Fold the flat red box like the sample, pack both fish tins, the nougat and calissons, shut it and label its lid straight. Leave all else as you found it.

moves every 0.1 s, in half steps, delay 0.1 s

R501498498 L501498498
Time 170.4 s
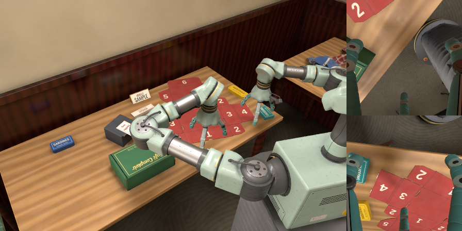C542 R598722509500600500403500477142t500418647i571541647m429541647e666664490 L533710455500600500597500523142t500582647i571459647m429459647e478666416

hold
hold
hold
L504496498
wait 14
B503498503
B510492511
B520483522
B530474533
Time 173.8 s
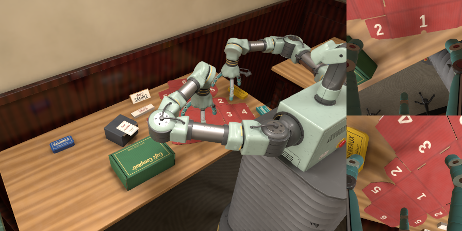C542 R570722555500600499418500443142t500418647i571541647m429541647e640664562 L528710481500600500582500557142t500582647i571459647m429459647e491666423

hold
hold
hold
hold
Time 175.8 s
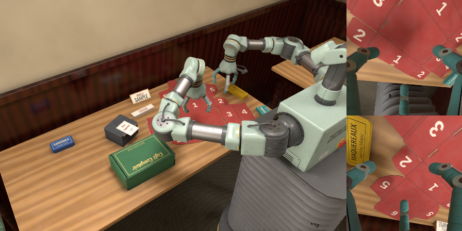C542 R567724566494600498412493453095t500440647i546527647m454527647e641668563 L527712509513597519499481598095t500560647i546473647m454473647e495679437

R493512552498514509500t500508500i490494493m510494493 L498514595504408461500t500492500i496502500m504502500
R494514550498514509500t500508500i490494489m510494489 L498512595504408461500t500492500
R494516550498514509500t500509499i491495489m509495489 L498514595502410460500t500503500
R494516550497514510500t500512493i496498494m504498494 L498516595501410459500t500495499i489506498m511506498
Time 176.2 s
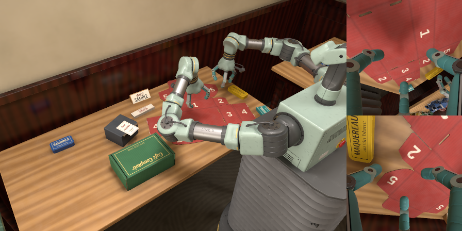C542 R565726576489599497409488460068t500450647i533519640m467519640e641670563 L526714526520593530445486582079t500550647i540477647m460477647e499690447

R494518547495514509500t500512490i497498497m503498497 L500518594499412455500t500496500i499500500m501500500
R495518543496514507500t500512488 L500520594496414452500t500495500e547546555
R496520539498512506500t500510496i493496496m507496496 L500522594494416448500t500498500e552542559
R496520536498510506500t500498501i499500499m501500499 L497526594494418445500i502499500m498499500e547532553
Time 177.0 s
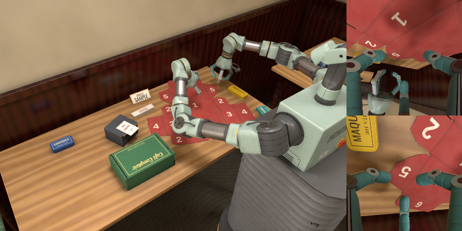C542 R563733590480598495406479473044t500468635i525515632m475515632e638676561 L525722559531580552407537499074t500545647i539477647m461477647e514703465

R498522514500504503500 L501550577498460472500
R500520513 L501548561499476483500
R499512507499502502500 L500532537501488493500
R502504501 L501514517
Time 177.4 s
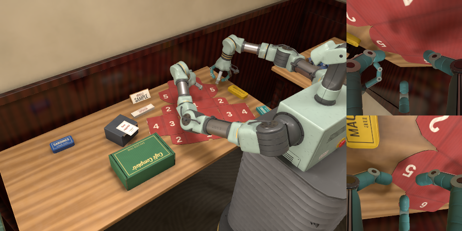C542 R562738593478597495405478476044t500469633i526515632m474515632e636679560 L525730573532575558420554474074t500545647i539477647m461477647e523706473

hold
hold
L503496497500500500500
hold
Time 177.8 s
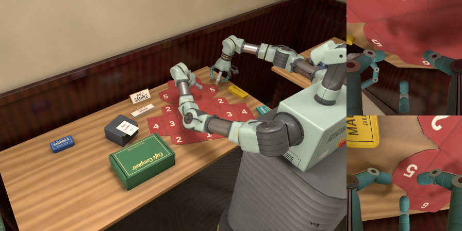C542 R562739594478597494405477477046t500469633i527515633m473515633e636679560 L525733576531574559422555472074t500545647i539477647m461477647e525706475

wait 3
R502494494 L501494496
L501492496
hold
hold
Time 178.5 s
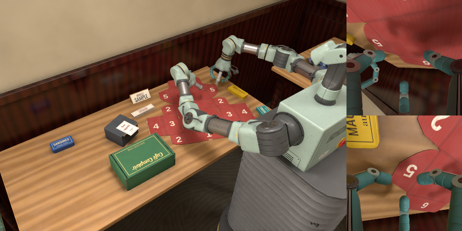C542 R562738594478597494405477477046t500469633i527515633m473515633e636679560 L525732576532574559422555472074t500545647i539477647m461477647e524706475

hold
R501506496 L497516495
R500516494 L494536492
R497524495 L491550489500498500500
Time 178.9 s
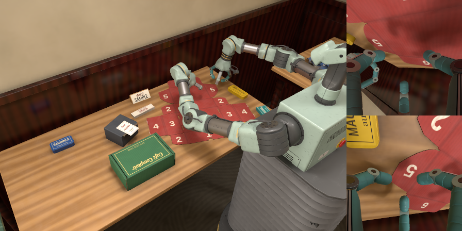C542 R562739594478597494405477477046t500469633i527515633m473515633e636679560 L524733575532574559422555472074t500545647i539477647m461477647e524706475

R495526493 L491546492
R495524493 L495538493
R495524493 L498528496
R497524495 L503524497
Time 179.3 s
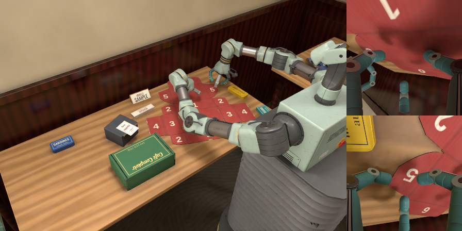C542 R561744593478597494405477477046t500469633i527515633m473515633e635682559 L523741575531574559422555471073t500545646i539477647m461477647e525709473

R497524495 L503524497
R498518496500498500500 L505524497
Lt500506502
Lt500508502
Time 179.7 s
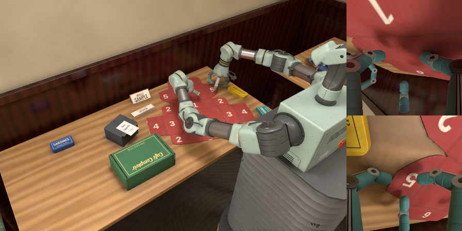C542 R560747592478597494406477476046t500469633i527515633m473515633e633684558 L522742574530574560421554472070t500539645i539477647m461477647e525710473

Lt500510502
Lt500512503
Lt500513503
Lt500514503
Lt500515502
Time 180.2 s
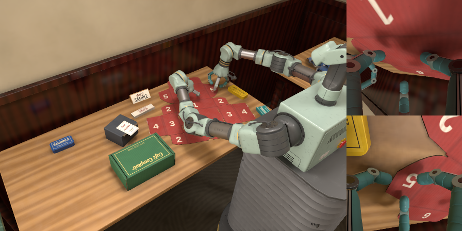C542 R560748592478597494406477476046t500469633i527515633m473515633e632684558 L522742574529575560421554472070t500539645i539477647m461477647e525710473

R502500501 Lt500516502
L508520499t500516502
R502500501 Lt500517502
Lt500518502
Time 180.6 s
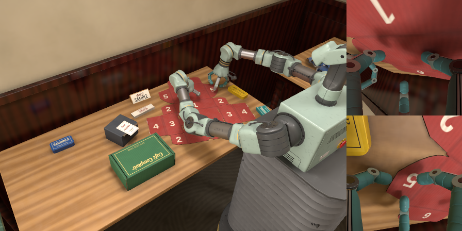C542 R560748593478597494406477476046t500469633i527515633m473515633e632684557 L522742574529575560421554471071t500541646i539477647m461477647e525710473

Lt500518502
Lt500519502
Lt500519502
R500504500 Lt500520502
R498514499
R496518499 Lt500520501
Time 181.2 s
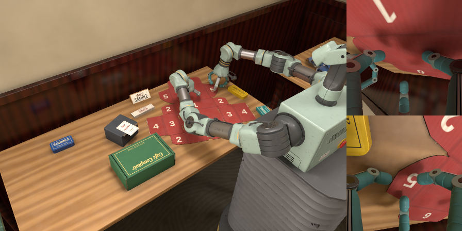C542 R560748593478597494406477476046t500469633i527515633m473515633e632684557 L522742574529575560421554471072t500543646i539477647m461477647e526710473

R491514498 Lt500520501
R487506497
R485500496
R488500495
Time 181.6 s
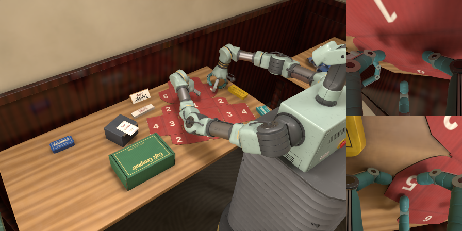C542 R559750593478597494406477476046t500469633i527515633m473515633e629686556 L522742574529575560421554471072t500543646i539477647m461477647e526710473

hold
hold
hold
R494500495
R490500494
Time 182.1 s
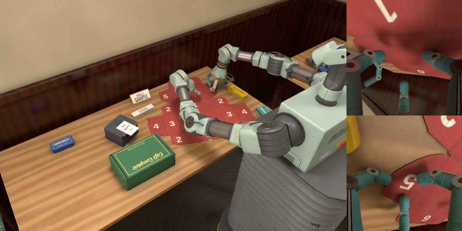C542 R558750592478597494406477476046t500468633i527515633m473515633e627685555 L523742575529575560421554471073t500543646i539477647m461477647e526710473

hold
R491502495500500500500t500503500
hold
Rt500505499 Lt500518500
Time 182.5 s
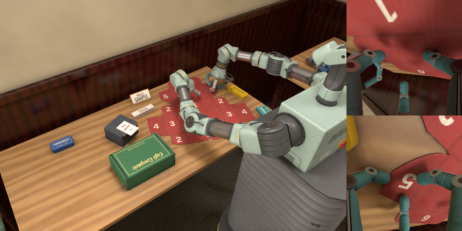C542 R557750592479598495405478476048t500466633i527515633m473515633e626685554 L523742575529575560421554471073t500544646i539477647m461477647e526710473

Rt500506499
hold
Rt500506499
R491502495t500507499
R491498495500500503500 Lt500517502
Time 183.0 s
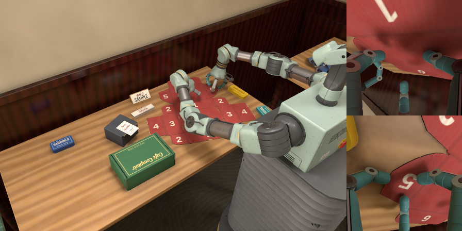C542 R557750592479598495405478476047t500466633i527515633m473515633e625685554 L523742575529575560421554472073t500544645i539477647m461477647e526710473

R491494495499500507500t500508498
R492488494498500512500 Lt500516502
R492482494497498513500t500509497
R491472492496498515500 Lt500516502
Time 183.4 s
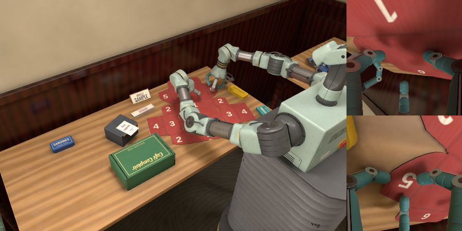C542 R557750592476597495406475477048t500466634i527515633m473515633e627685555 L523742575529575560421554471073t500544646i539477647m461477647e526710473

R485462490497498513500t500510496
R476454488496500515500
R468448486496500515500t500511496
R457448482494500516500t500511496 Lt500515502
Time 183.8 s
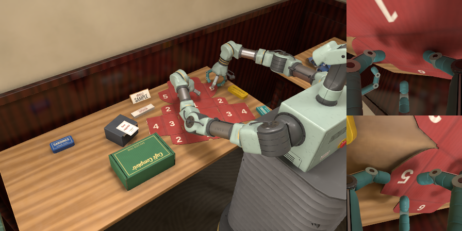C542 R556744592469595493408469477047t500467633i527515633m473515633e632684557 L522742575529575560420553471074t500545646i539477647m461477647e525710473

R449450480496498515500 Lt500514502
R457468482493498520500t500509498 Lt500513502
R482490490492500528500t500504501
R513508500492500535500t500500503 Lt500513502
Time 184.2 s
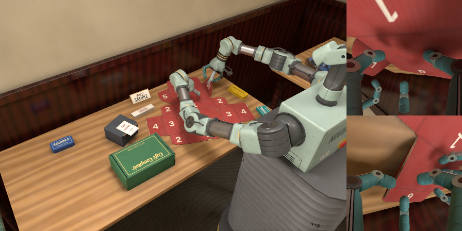C542 R549736590461592490411460477040t500478628i527515633m473515633e630681557 L522742575529575560420553472073t500544646i539477647m461477647e525710473

R530514504491500539500t500496504
R535514505492502540500t500494505 Lt500514501
R534512503496504539500t500492506
R533506501502508535500t500492505
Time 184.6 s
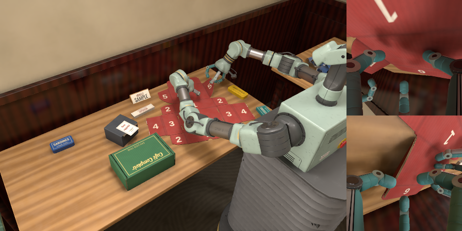C542 R553737591443581487422441480041t500476630i527515633m473515633e644690561 L522742575528575560420553471073t500544646i539477647m461477647e525710473

R536502501509510533500t500493504
R531496500511512527500t500495502
R522494502509508518500t500499499
R510494501
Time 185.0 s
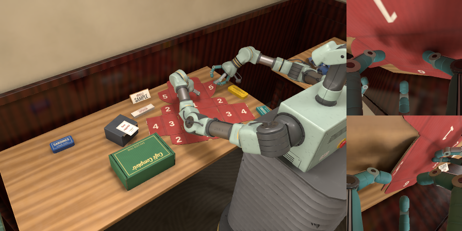C542 R558737592429570494432429481047t500468634i527515633m473515633e660700562 L522742575529575560420553471073t500544646i539477647m461477647e525710473

Lt500513502
Rt500501499
hold
hold
Le502500501
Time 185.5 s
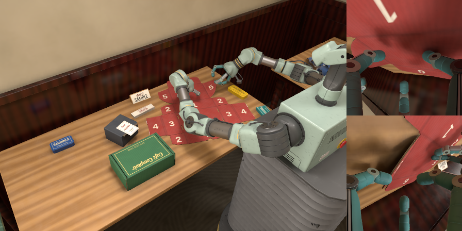C542 R558736592427568495434428481046t500469633i527515633m473515633e663702561 L522742575529575560420553471073t500543646i539477647m461477647e525710473

Le490490497
Le481482495
Le480478493
Le478474495
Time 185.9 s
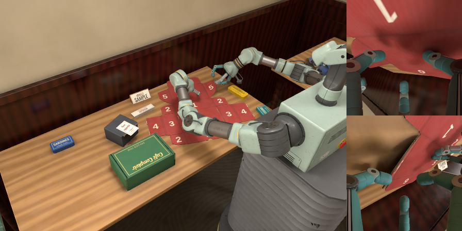C542 R558736592427568495434428481046t500469632i527515633m473515633e663702561 L522742575528575560420553472073t500544646i539477647m461477647e523708472

Le480472496
Lt500512502e483472499
Le487474500
Le489472501
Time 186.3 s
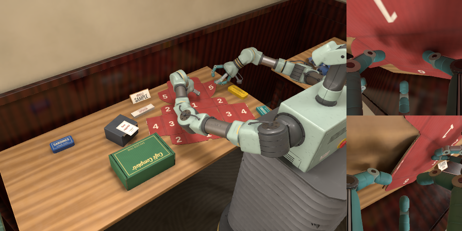C542 R558736592427568495434428481046t500469632i527515633m473515633e663702561 L522742575529575560420553471073t500543646i539477647m461477647e518701470

Le492472504
L510522498e493470505
Lt500513501e496472507
Le498472509
